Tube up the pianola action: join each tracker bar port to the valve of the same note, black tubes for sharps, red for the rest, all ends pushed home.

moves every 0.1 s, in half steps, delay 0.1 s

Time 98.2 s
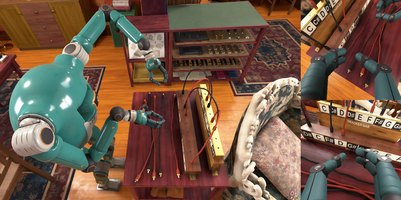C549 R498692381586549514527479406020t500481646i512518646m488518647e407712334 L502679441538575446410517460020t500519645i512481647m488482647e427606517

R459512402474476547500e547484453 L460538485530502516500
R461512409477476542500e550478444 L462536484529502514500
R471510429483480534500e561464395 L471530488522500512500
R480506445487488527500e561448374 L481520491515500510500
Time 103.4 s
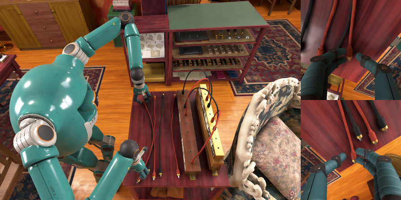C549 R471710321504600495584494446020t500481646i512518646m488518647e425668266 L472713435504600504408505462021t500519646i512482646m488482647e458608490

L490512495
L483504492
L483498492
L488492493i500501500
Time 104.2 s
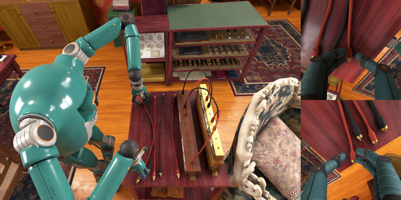C549 R471710321504600495584494446020t500481646i512518646m488518647e425668266 L471712433504600504408506460020t500519646i512482646m488482647e459607488

L508496485
hold
L500500500
hold
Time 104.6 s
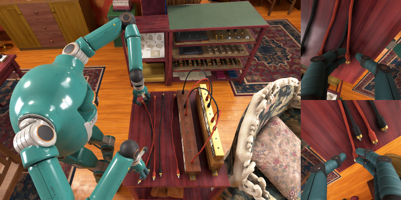C549 R471710321504600495584494446020t500481646i512518646m488518647e425668266 L472710430504600504408505460020t500519646i512482646m488482647e460606485

hold
hold
hold
hold
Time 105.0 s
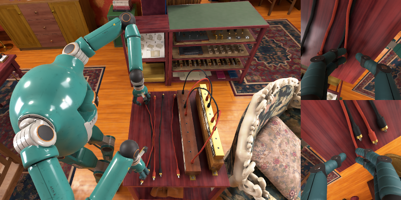C549 R471710321504600495584494446020t500481646i512518646m488518647e425668266 L472710430504600504408505460020t500519646i512482646m488482647e460606485

hold
R504502499500492500500e502484493 L501500510500502500500
R509504495500482500500e505470488 L502500520500504500500
R512504490500474500500e502472487 L503502532500508500500
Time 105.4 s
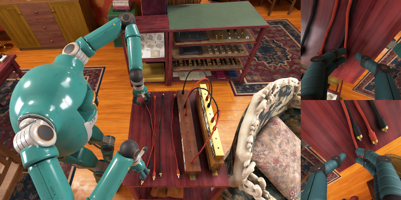C549 R471710321504600495585494448020t500481646i512518646m488518647e425666265 L472710430504600504408505461020t500519646i512482646m488482647e459606486

R515506487500468500500 L503506539500510500500
R514512490500472500500 L504510536500508500500
R510518493500478500500 L503516526500506500500
R505522494500488500500 L500522513500504500500
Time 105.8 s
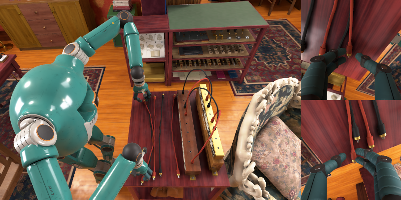C549 R474712319504600496594495467020t500481646i512518646m488518647e425662263 L473712438505600504406506467020t500519646i512482646m488482647e456607492

R499522498 L497522503
R492516502 L491514496
R487506506 L484506494
R483504507 L478504490t500501500e505498490
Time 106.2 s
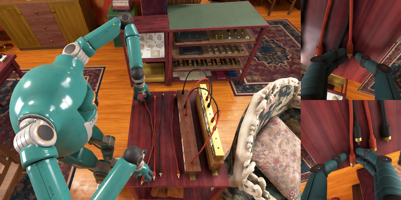C549 R474716318505600497596495472019t500482645i512518646m488518647e424664263 L472715439505600503405506468019t500518645i512482646m488482647e456609493

R482504509t500497501 L477502486
R486502508 L484502482t500504501
R492502507t500496502 L494502479
R497502505500498500500t500495502 L503500476500498500500
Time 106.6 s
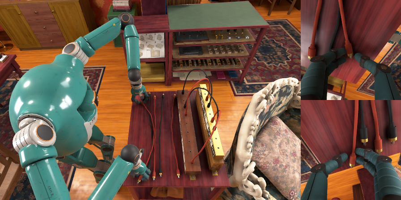C549 R471716320505600497596495472018t500484644i512518646m488519647e423664263 L468716436505600503405506468018t500517644i512482646m488482647e457609490

R500502506t500494502 L509500472t500504502
R500504506 L509502474500498500500
R500504506t500494502 L510502476t500503501
R501506504500498500500 L508504483t500503501
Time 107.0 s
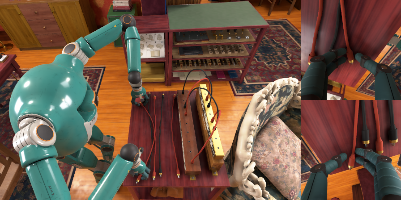C549 R471716321505600497596495473019t500482645i512518646m488519647e424664263 L469715431504600504406505467020t500519645i512482646m488482647e460610486

R501506504t500494502 L505506490t500503501
hold
Rt500494502
hold
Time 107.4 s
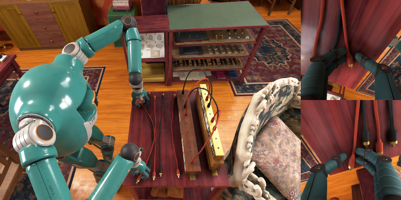C549 R471716322505600497596495474020t500482645i512518646m488519647e424664264 L470715429504600503406505467020t500519645i512482646m488482647e461610484

hold
R501506498500508500500 L507502494499492498500t500504502
R501504498500512500500 L512502490499488498500
R501506498 L510504491
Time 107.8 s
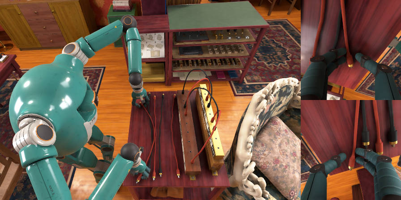C549 R471716322504600497596495472021t500480645i512518646m488519647e424664264 L470715429504600503406505465020t500519645i512482646m488482647e461610484

R502508499 L505506496502496499500
Lt500502501
hold
Rt500497502
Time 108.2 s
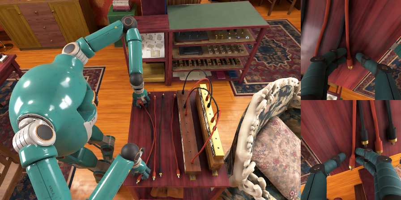C549 R471716321504600497595495469022t500479646i512518646m488519647e424665264 L471715428504600504408505462021t500520646i512482646m488482647e462610483

R500508500499502498500 Lt500501501
hold
Rt500498501
Lt500501500
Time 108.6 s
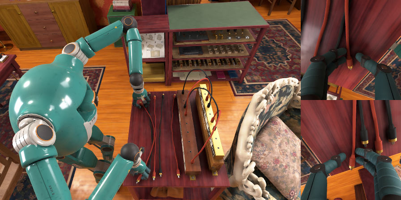C549 R471715321504600497595495469021t500480646i512518646m488519647e424665264 L471715428504600504408505462021t500520646i512482646m488482647e462610483

hold
Rt500505500i500496500m500495500 Lt500494500i500505500m500505500
Rt500506500 Lt500495500
Rm500495500 L504506499t500495500m500505500
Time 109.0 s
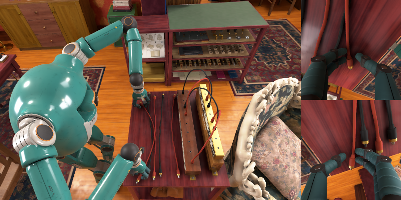C549 R471716321504600497595495469020t500480646i512518646m488518647e424665264 L471715428504600504408505462020t500519646i512483646m488482647e462611483

Rt500506500i500496501m500501500 Lt500494500i500505500m500501500
Rt500506500i500496501 Li500505500
Rt500506499i500495500 Lt500495500i500505500
Rt500506500i500494500 Lt500495500i500505500
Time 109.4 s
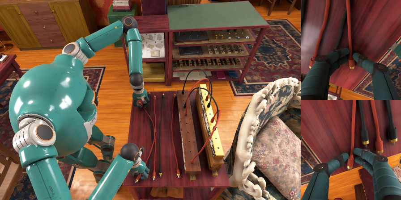C549 R471716322504600497595495469010t500487646i512513647m488516647e424665264 L471715428504600504408505462008t500513646i512489647m488485647e462611483

Rt500505500i500494500 Lt500495500i500505500
Rt500499500i500494500 Lt500500499i500506500
Rt500499500i500493499 Lt500501499i500507499
Ri500492499 Li500508499
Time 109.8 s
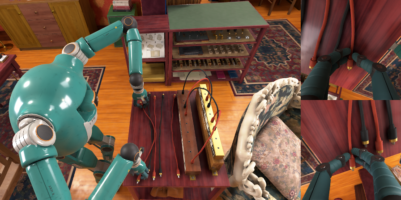C549 R471716321505600497595494469006t500489646i512509648m488517647e424665264 L471715428504600504408505462006t500512646i512492648m488485647e462611483

Ri500494499m500499500 L502506501500500500500t500496499i500504498m500503499
Rt500509497i500492496m500493498 Lt500487495i500510495m500510496
Rt500517492i500486492m500486495 Lt500479490i500515491m500515493
Rt500523488i500481490m500482493 Lt500477488i500518490m500516493
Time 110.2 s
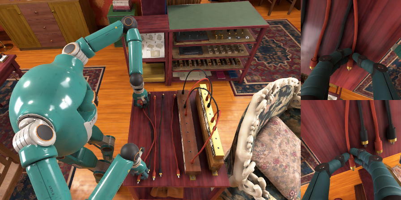C549 R471716321505600497595494469004t500489646i512506647m488515646e424665264 L472716428504600503408505462003t500511645i512494647m488488646e462611483

Rm500484493
Lt500481490i500516492m500512495
Lt500485493i500513494m500509497
Lt500489496i500509496m500506499
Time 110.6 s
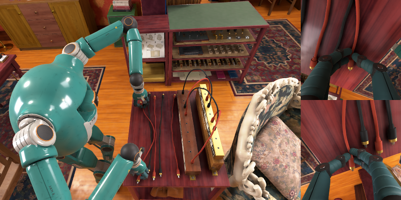C549 R471716321505600497595494469001t500491645i512505647m488513646e424665264 L472716428504600503408505462002t500511645i512494647m488489645e462611483

Lt500494498i500506498m500502500
hold
Lt500493497i500507497m500504498
R501502498504500499500 L501500502498500499500t500492497i500508497m500505498
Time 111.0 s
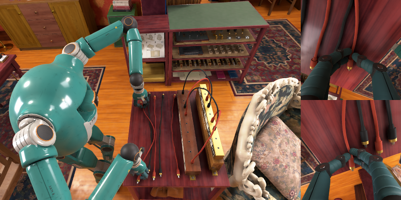C549 R471716321505600497595494469001t500491645i512505647m488513646e424665264 L472716428504600503408505462003t500511645i512494647m488487646e462611483

R505494496510500497500 L503494503490500495500t500491496i500509496m500506497
R511480495521502492500 L509482504480500489500t500490496m500507498
R515468494530502487500t500518491i500485492m500488495 L516468504473498485500e457486560
R518462491539502483500t500511495i500490495m500493497 L521462500465496479500t500494497i500506497m500503499e445490570
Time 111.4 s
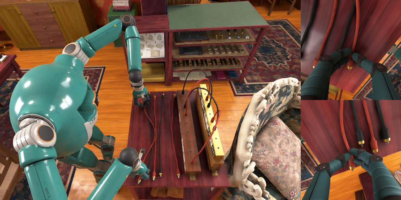C549 R473713321509599508594494467001t500491645i512505647m488513646e421663261 L473713428510599493408507461003t500511645i512494647m488488646e459610489

R524458491544504479500t500507497i500493497m500497499 L529462498457496475500t500494498
R531458491547504476500t500505498i500495497m500498499 L534462496454496472500
R535462492547506476500i500495498 L540464493454494470500
R536466494547508474500t500506498i500494498m500496499 L544464485456492469500
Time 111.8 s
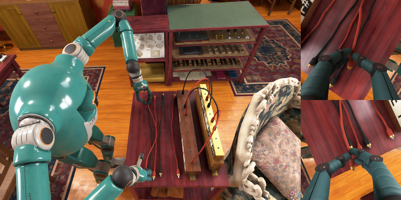C549 R479704320525589539592491463003t500490645i512506647m488515646e406659254 L480704427529588464411511455003t500511646i512493647m488487646e445610505

R535470498544510473500t500507497i500493497m500495498 L546464478458488469500
R532476503542512473500t500508497i500492496m500494498 L547464468459484468500
R529482508543516475500t500505498i500494497m500496499 L548462459461480467500i500506498
R527486513541518476500 L552458449463478467500
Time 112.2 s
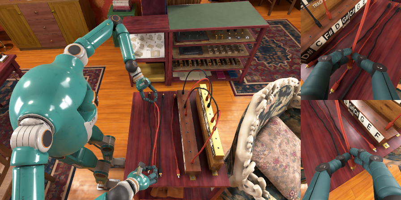C549 R487697321544565562587487452003t500490645i512506647m488515646e394666254 L491695421552564444420515442003t500511646i512494647m488487646e437621515

R525488516538520474500 L555456440463474467500e514618490
R526488517536524475500 L556454436464472469500e517644472
R526488519534524475500 L556454436464470471500e515662450
R528486523533526478500 L560450433469464472500e516668418
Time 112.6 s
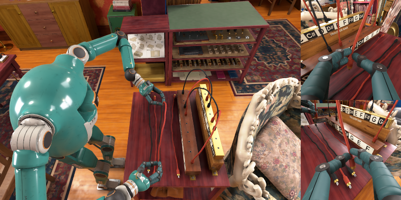C549 R493693325564535568575489435003t500490645i512506647m488515646e385682263 L503684408574535443436514425003t500511646i512494647m488487646e439646512

R530486525530530481500 L563450430472460475500e520662384
R530486525528532483500 L564450427475458478500
R531486527525534486500 L566452425478456481500t500493497i500506497
R537486527521532488500 L569452428481458485500i500507497m500505499e534566338
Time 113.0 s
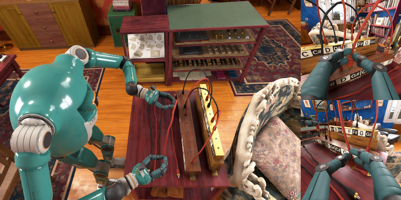C549 R501689330582510556557496418003t500490645i512506647m488515646e382696275 L518673394593510463463505407003t500511646i512494647m488487646e444678490

R544492529518528491500 L574462441483464486500t500492496i500508496m500506498e512558342
R556502529514522492500 L583478461486472489500t500491496e494546364
R567508529511518495500 L590494480492478494500t500490495i500509496m500507497e488530387
R573512529508512498500 L596506493494484495500t500489495i500510496e489514405
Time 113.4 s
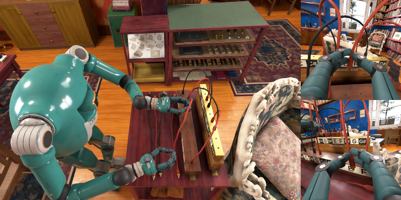C549 R512687336592498540540503409003t500490645i512506647m488515646e386710299 L535666385599498488488495401003t500511645i512494647m488487646e447691458

R575516528504508499500 L596514499497490497500t500488495m500508497e492504417
R566516525502506499500 L584516501498494499500i500511495m500508497e496498428
R552514520502506501500 L566514497498496499500t500487494i500512495m500509497e499492438
R536512515 L544510495499498498500t500486493i500512494e501490454
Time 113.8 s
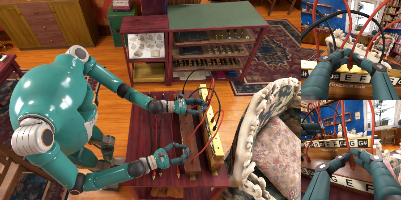C549 R527690342594495534535506406003t500490645i512506647m488515646e399712312 L555669387600497497496492400003t500511645i512494647m488488646e445692440

R521508508500502500500 L524504497502498499500m500509496e500492471
R511508501500502500500 L512504497t500489496i500509496m500506498e500498485
L503500497e500498494
R500500500 Lt500493497i500507497m500504499
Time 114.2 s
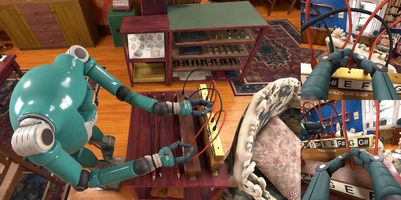C549 R531692343594495533533507406003t500490645i512506647m488515646e404712315 L560671386600497498498492400002t500511646i512494647m488488646e445691433

Lt500494498i500506498m500503499
hold
Lt500493497i500507497m500505498
Lt500491496i500508496
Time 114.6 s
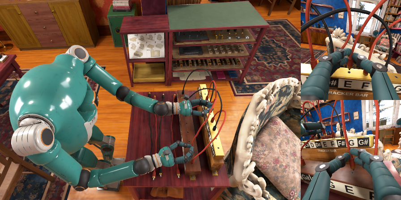C549 R531691343594495532533507406003t500490645i512506647m488515646e404712316 L560670386600497498498492400003t500511646i512494647m488487647e445691432

Li500509496m500506498
Lt500490495m500507497
Lt500489495i500510496m500508497
R500502500 L502502499
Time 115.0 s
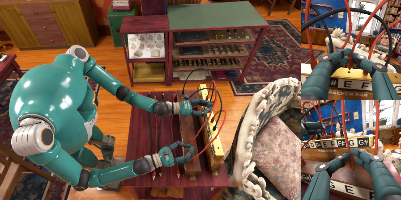C549 R531691343594495532533507406003t500490645i512506647m488515646e404712316 L559670386600497498498492400003t500511646i512494647m488488646e445691432

R500506500504500501500 L502506499499500502500
R501510502509500502500 L502508499497500503500
R501512504508500500500 L502510501497500503500
R503512503506500500500 L504512501499500502500
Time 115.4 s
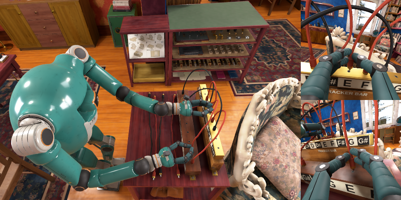C549 R531693343595494532533511406003t500490645i512506647m488515646e403712315 L560671386600498498498491400002t500511646i512494647m488488646e445691432

R505512503 L506512500t500492497i500508497m500505499
R505508503 L506508498t500493497i500506497m500503499
R502506501 L504508499i500507497m500504499
R502506499 L502508501t500492497i500508497m500505498e496504493
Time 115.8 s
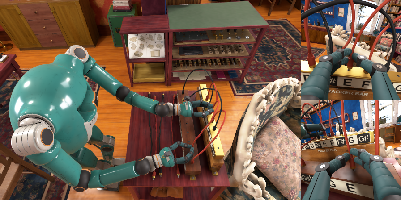C549 R532695344595494532533513406003t500490645i512506647m488515646e404712315 L561673386600498498498491400003t500511646i512494647m488487647e445690432

L502508501501500502500t500491496i500508496m500506497
Lt500490496i500509496m500507498
Lt500489495i500510495m500507497
Lt500488495m500508497
L501506502i500511495m500509497
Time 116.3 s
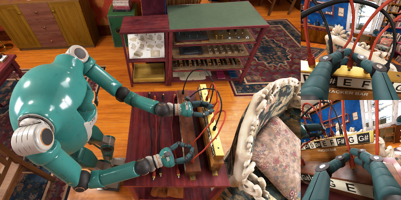C549 R532695344595494532533513406003t500490645i512506647m488515646e404712314 L561673386600499498498491400003t500511646i512494647m488487646e445691431

L501500502t500487494i500512495
L500496500t500486493i500512494m500510496
L500496500t500485493i500513494
L501498502t500484492m500511495
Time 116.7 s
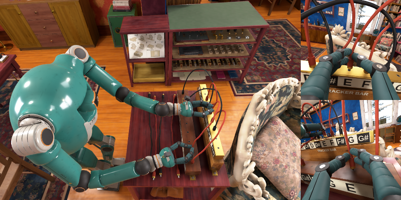C549 R532695344595494532533513406003t500490645i512506647m488515646e404712314 L561673386600499498498491400002t500511646i512494647m488488646e445691431

L501504502t500487494i500511495m500508497
R500506500 L501508502t500489495i500510495m500507497
R500508500 L500510500
R500512500 L500514500t500487494i500511495m500508497
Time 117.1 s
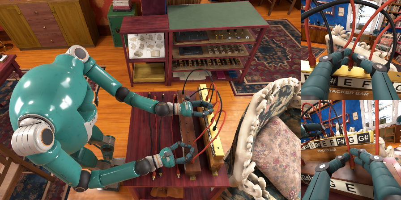C549 R532695344595494532533513406003t500490645i512506647m488515646e404712314 L561673386600499498498491400002t500511646i512494647m488488646e444691431

R500516500 L500518500t500485493i500513494m500510496
R500520500 L502524501t500483492i500515493m500512496
R500528500 L502532501t500481490i500517492m500513494
R501532498 L501538504t500479489i500518491m500515494e485512492
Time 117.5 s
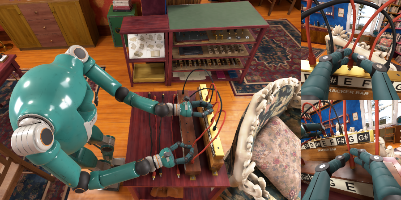C549 R532696344594493532533513406003t500490645i512506647m488515646e404711313 L560673386600498498498491400002t500510646i512494647m488488646e444691431

R504530499 L503532503t500477488i500519490m500516493e484510488
R502532499499498504500 L505532503t500479489i500518491e488508489
L504532505t500480490i500517492m500514494
R498530501 Lt500484492i500514493m500511495
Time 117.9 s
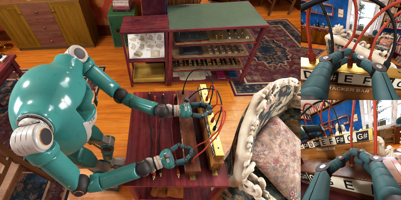C549 R532697343594491532533512406001t500491645i512505647m488514646e405710309 L560676386600497497497491400001t500510646i512495647m488488646e442692429

R501530502 Lt500488495i500510495m500508497
R501526504 L506526505t500492497i500507497m500504499
R501516504 L506516505t500493497i500506497m500503499
R501506504 L507504504
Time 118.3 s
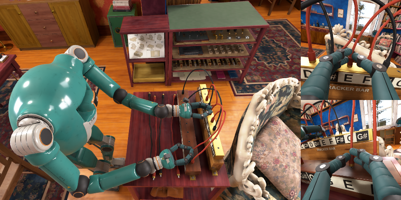C549 R532697343594491532533512406001t500491645i512505647m488514646e405710308 L560676386600497497497491400002t500511646i512495647m488488646e442693429

R501498504 L507496504
R501496502 L505492503
R501500502 L503498503
R501504502 L502502501m500504499
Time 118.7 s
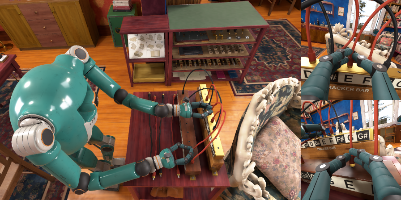C549 R532697344594494533533513406000t500492645i512503646m488515646e404712312 L560675386600499498498491400002t500511646i512495647m488488646e442693428

R500506500 L502504501
hold
hold
R501504502
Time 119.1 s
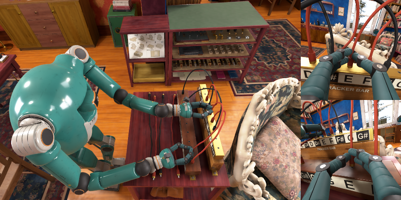C549 R532697343594494532533513406000t500492645i512502646m488515646e404711312 L560675386600499498498491400002t500511646i512495647m488488646e442693428

R500500500t500501500i500499500m500498500
Rt500499500i500501500m500501500
R502500499t500498500i500502500m500502500
R506494498t500497500i500504500m500503500
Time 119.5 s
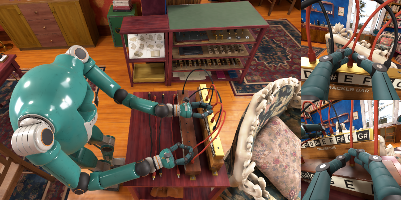C549 R532697343594494533533513406001t500491645i512503646m488516647e404711312 L560676386600499498498491400002t500511646i512495647m488488646e442693428

R510488499t500495500i500505500m500504500
Rt500492500i500512501m500507500
R503496497i500513501m500509500
Ri500509501m500510501
